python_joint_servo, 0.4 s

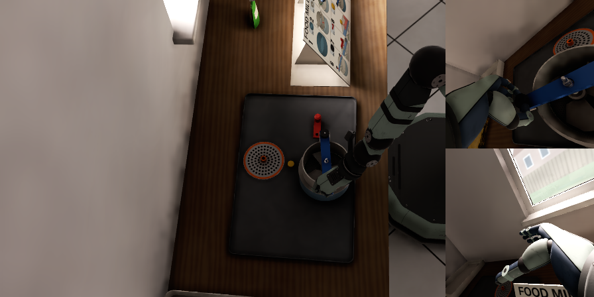R joints 149 21 -7 111 -58 12 25, 554 -108 1154, 13 97 -20, 99 -12 8, 81, tips 13 -10 103, 18 89 104, 3 90 105, -11 90 102. L joints 144 3 -24 124 -5 15 10, 466 367 918, 0 0 -100, -88 -47 0, 11, tips 15 -22 91, 14 -55 92, 6 -38 53, -8 -36 47. Torso joints 698. Base. Camera 494 952 2463, 16 -40 -90, -99 -11 -13
right.servo_j([2.595, 0.360, -0.124, 1.940, -1.013, 0.211, 0.432])
right.gripper.move(0.081)
right.move_thumb(0.013, -0.010, 0.103)
right.move_index(0.018, 0.089, 0.104)
right.move_middle(0.003, 0.090, 0.105)
right.move_ring(-0.011, 0.090, 0.102)
left.servo_j([2.522, 0.055, -0.419, 2.170, -0.090, 0.266, 0.183])
left.gripper.move(0.011)
left.move_thumb(0.015, -0.022, 0.091)
left.move_index(0.014, -0.055, 0.092)
left.move_middle(0.006, -0.038, 0.053)
left.move_ring(-0.008, -0.036, 0.047)
torso.move(0.698)
base.move(0.000, 0.000, 0.000)

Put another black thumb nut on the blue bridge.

right.servo_j([2.593, 0.361, -0.124, 1.938, -1.013, 0.210, 0.433])
left.servo_j([2.520, 0.372, -0.581, 1.958, -0.614, -0.082, -0.860])
left.gripper.move(0.000)
left.move_thumb(0.015, -0.034, 0.086)
left.move_index(0.017, -0.042, 0.085)
left.move_ring(-0.008, -0.035, 0.048)
